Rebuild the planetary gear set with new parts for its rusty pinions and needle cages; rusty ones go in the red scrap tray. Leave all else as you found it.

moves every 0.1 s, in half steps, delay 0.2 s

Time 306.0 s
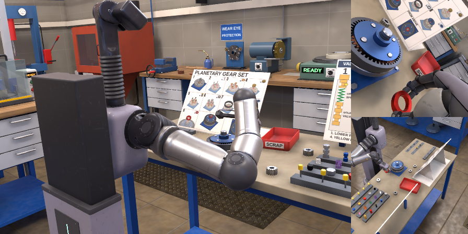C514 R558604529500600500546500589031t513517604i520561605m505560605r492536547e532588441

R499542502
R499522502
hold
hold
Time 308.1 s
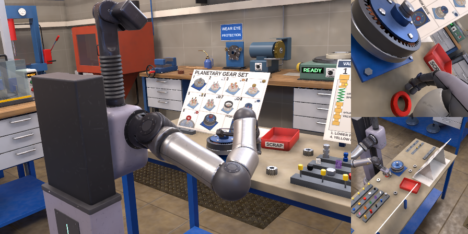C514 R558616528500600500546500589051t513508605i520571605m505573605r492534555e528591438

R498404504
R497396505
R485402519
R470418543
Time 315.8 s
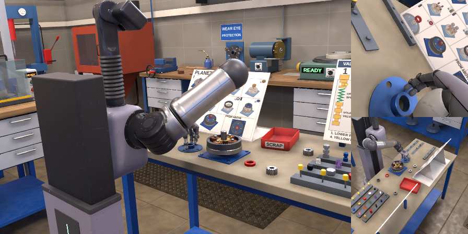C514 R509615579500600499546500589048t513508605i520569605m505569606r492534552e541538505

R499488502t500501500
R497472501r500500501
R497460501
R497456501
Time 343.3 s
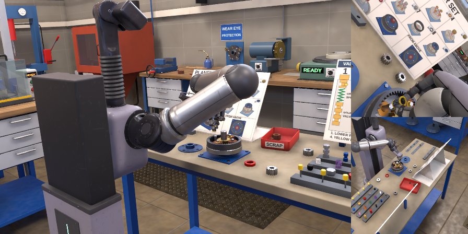C514 R533594562500600500567500574004t513527604i513549605m506537554r492536547e541538473

Rm500500503r500499503
hold
hold
hold
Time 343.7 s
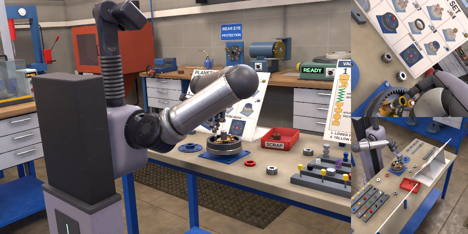C514 R533595562500600499567500574004t513527604i513549606m506537556r492535550e541539473

hold
R496498503
hold
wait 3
R503504499
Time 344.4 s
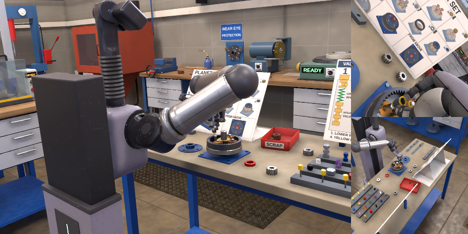C514 R533594562500600499567500574004t513527604i513549606m506537556r492535550e541538474

R505510498501500503500
R505514498
R503516499
R500518500
R497516501
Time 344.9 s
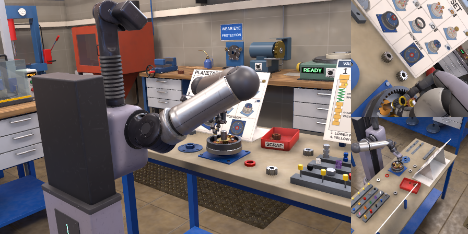C514 R533596562499600500567501574004t513527604i513549606m506537556r492535550e541539473

R497510501
hold
hold
hold
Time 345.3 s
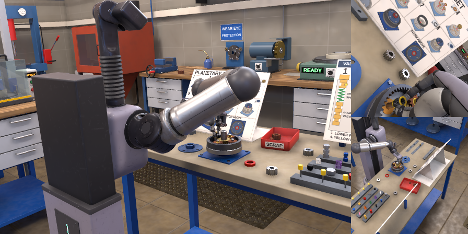C514 R533599562499600500567501574004t513527604i513549606m506537556r492535550e542540473

R499506502497500494500
R498512504492500489500e501490523
R495520504486500483500e498480542
R495524504481500481500e496474554
R495522504483500482500
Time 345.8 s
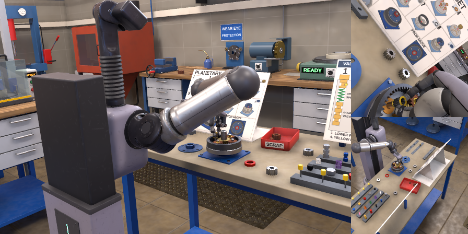C514 R534600562502600498567500574004t513527604i513549606m506537556r492535550e542539475

R496518503485500485500
R497512501
R497506501496500495500
hold
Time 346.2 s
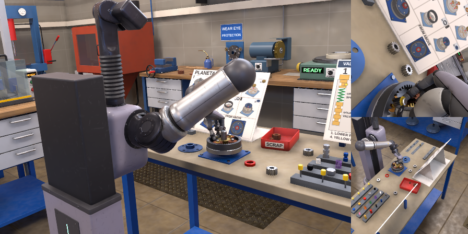C514 R533604562512599488567501574004t513527604i513549606m506537556r492535550e541535483

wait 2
Rt500502499i500498499
R499498502t501500500i500499500
Rt500498500i500502500
Rt500497500i500503500
Rt500496500i500504500
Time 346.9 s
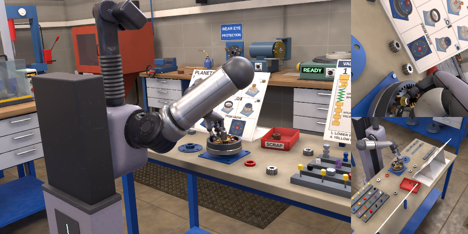C514 R533604562514598487567501574005t513526604i513550606m506537557r492535550e541534485

Rt500494500i499508500m500500501r500500501
Rt500497500m500499503r500499503
Rr500499504
Rm499499503
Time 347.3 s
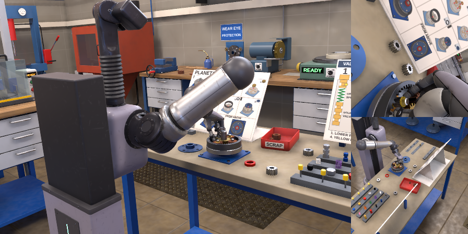C514 R533604562514598487567501574012t513522604i513554606m506537557r492535550e541534485

Rr500500502
R498498499m500500502
Rm500500502r500500501
R501488498502500501500
R501474498506500506500
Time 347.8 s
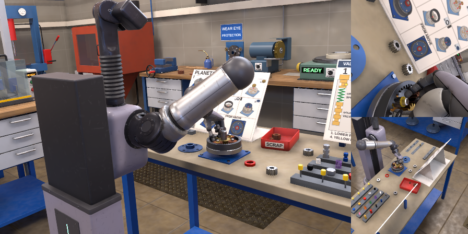C514 R533604562514598487567501574015t513520604i512559606m505536561r492534555e541534485

R500456500509500509500
R500442500511500513500
R500434504515500515500
R501432512516500517500
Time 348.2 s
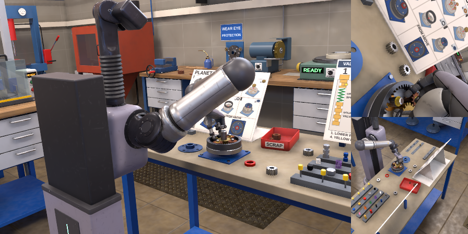C514 R534601562511599489567500574015t513520604i512559606m505536562r492534555e540535481

R504440534515500515500
R510458567e499488540
R515482594504500505500
R515508611
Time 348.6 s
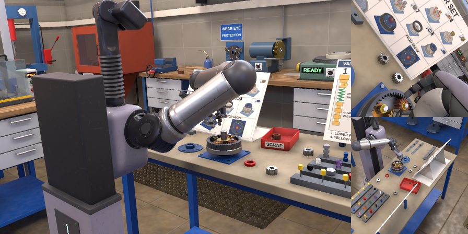C514 R534590564502600498567500574015t513520604i512559606m505536562r492534555e540536475

R516530613
R517546611
R515558599501502498500e499514604
R511572581e502526590
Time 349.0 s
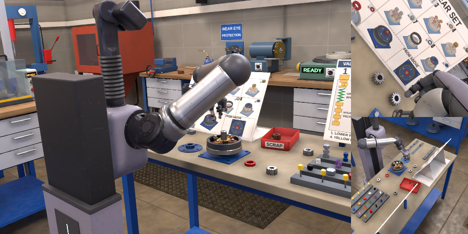C514 R536589581499600499567501574015t513520604i512559606m505536562r492534555e539532491

R506574556
R504566531
R502544513
R500524504
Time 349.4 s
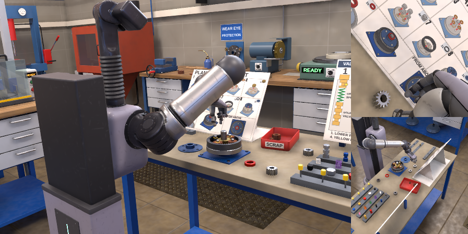C514 R539600595500600499568501574015t513520604i512559606m505536562r492534555e539536507

hold
hold
hold
hold
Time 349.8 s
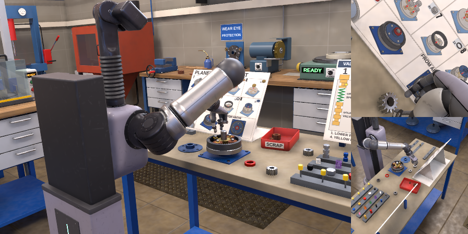C514 R539606597500600499568500574015t513520604i512559606m505536562r492534555e539537510

R497504501500504500500t499492500i500508500
R498512504500508500500t499491500
R497518505500512500500t500492500i500507500
R497522505500510500500
R495524504500508500500
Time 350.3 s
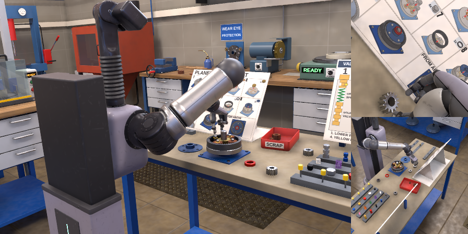C514 R539607597500600499569500572023t512515604i512565606m505536562r492534555e539538511

R496524503
R497524501
R498524499
R498516499
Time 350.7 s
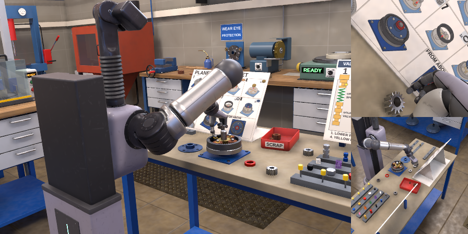C514 R539611598500600499573501569028t513511604i512568606m505536562r492534555e538538513

hold
hold
hold
Rt500505500i500495500
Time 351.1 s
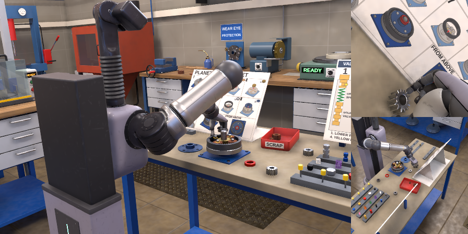C514 R539614598500600499573501568028t513511604i512568606m505536562r492534555e539539514

Rt500506500
Ri500495500
Rt500504500i500494500
Rt500504500i500493500
Rt500504500i500493500
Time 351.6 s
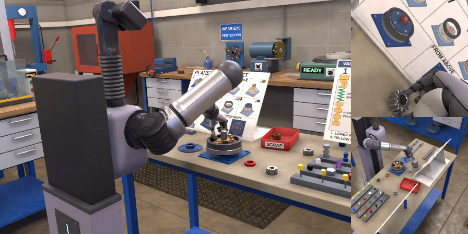C514 R539615598500600499573501568021t513516604i512563606m505536562r492534555e539540515

Rt500500499i500497499
Rt500505499i501492498m500500499
Rt501511498i502488497m500500498r500500497
Rt501516497i502486496m500500497
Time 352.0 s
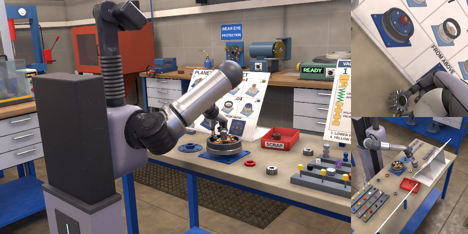C514 R539614598500600499573501568018t513517605i512559606m505536562r492534555e539540514

R497496501m500500497
R497482501t501515496i502486496m500500497r500500498
R497464501m500500497r500500498e499492488
R498446499r500500498
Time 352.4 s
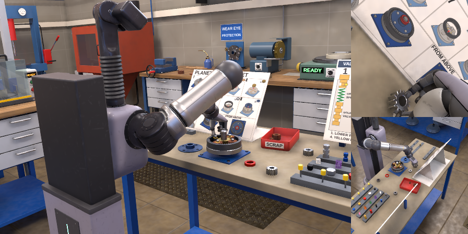C514 R539615598500600499573501568015t513519604i513557605m505536559r492534552e539540515

R499436497t501514497m500500497r500500498
R498430492
R495426479m500500498r500501498
R490426456500498500500
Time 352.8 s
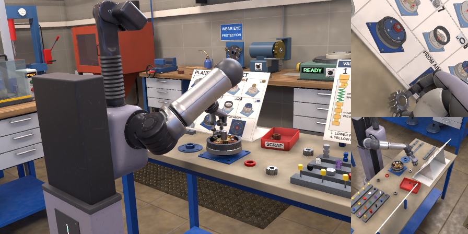C514 R539607598500600499573501568015t513519604i513557605m505536556r492534550e538537512

R487430432500496500500m500501499r500501498e506478421
R484436412500494500500e510486401
R483446397500494500500e510496389
R480458389498494499500e506506383
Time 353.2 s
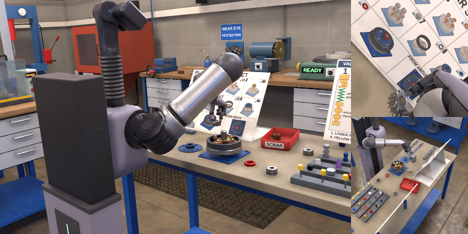C514 R538595592500600500572500569015t513519604i513557605m505536554r492535548e538533503

R480474385498494499500
R480502394497494501500
R482528411499494502500
R488544441
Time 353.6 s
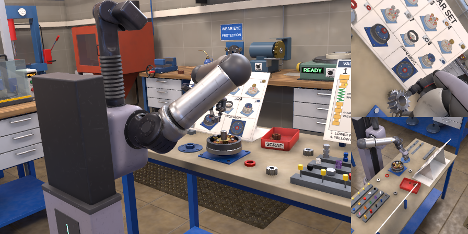C514 R535587574500600500570500572016t513519604i513557605m505537554r492535547e539533484

R493546471498496499500
R496530491498498499500
hold
hold
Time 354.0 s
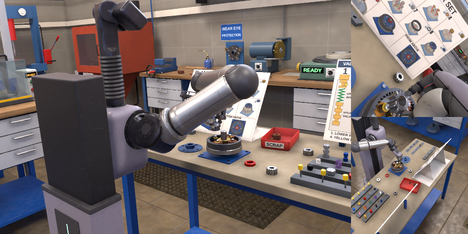C514 R534593561500600500568500574016t513519604i513557605m505537554r492535547e541539472

hold
hold
R500506500503500504500
R500514500504502505500
R500520500504502505500
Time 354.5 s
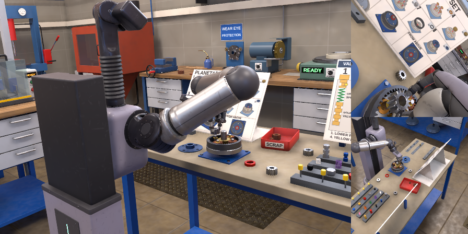C514 R533595561500600499567500574016t513519604i513557605m505537554r492535547e541539472

R499520502
R499520502
R499518502
R499514502
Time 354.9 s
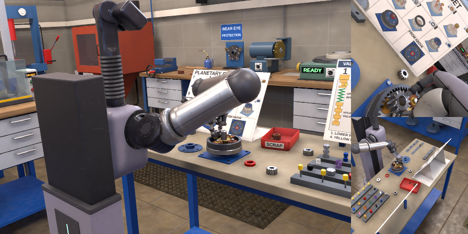C514 R534598561498600502568500573016t513519604i513557605m505537554r492535547e542541472

hold
R497502501
Rt502515496m500501499r500501500
hold
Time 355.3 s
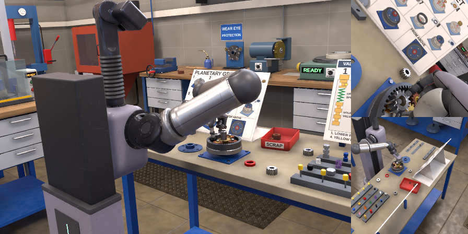C514 R534601561497600502568501573016t513519604i513557605m505537554r492535547e542542472

hold
R497502501496500495500
R496506503491500491500
R495512504484500483500e497476544
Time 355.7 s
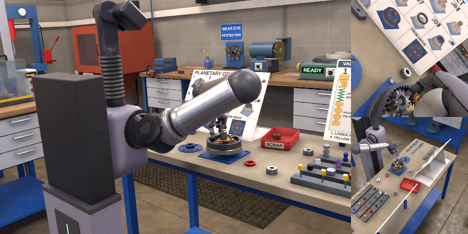C514 R534601561498600502568500573016t513519604i513557605m505538553r492536547e542542473

R494514506478500477500
R495514504480500478500
R496512503484500483500
R497506501491500488500
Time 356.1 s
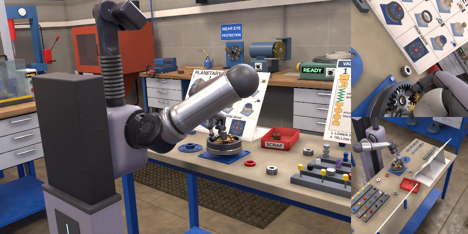C514 R533603561506600494568500573016t514519604i513557605m505538553r492536547e542538479

hold
hold
hold
Rt500511498i501489498
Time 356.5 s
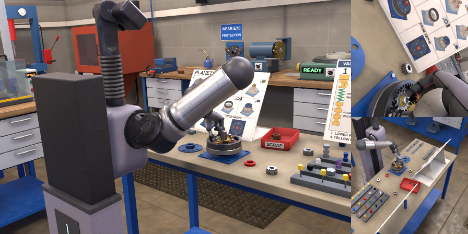C514 R533604561514598487568500573016t514519604i513557605m505538553r492536547e540534484

Rt500504499i500496499
Rt500499500i500501500
Rt500498500i500502500
Rt500497500i500503500
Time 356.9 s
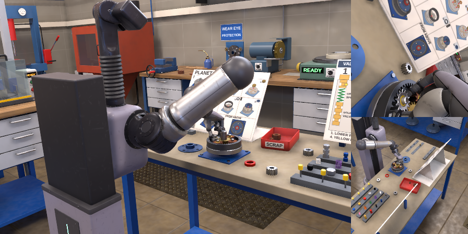C514 R533604561514598487568500573017t514519604i512558606m505538553r492536547e540534485

Rt500496500i500504500
Rt500496500i501506500m500499504r500499504
Rt499498500i500504500m500498506r500498505
Rm500498506r500498506
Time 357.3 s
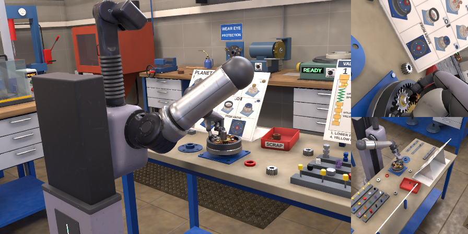C514 R533604561514598487568500573022t513516604i512561606m505538553r492536547e540534485

Rm500500505r500499504
Rm500500504r500500503
R499498502r500500502
R499494502499500502500
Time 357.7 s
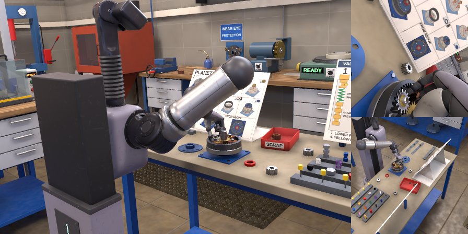C514 R533604561514598487568500573025t513513604i512565606m505536559r492534553e540534485

R499480502503500504500
R498464499507500508500
R498450499510500510500
R501442498513500514500
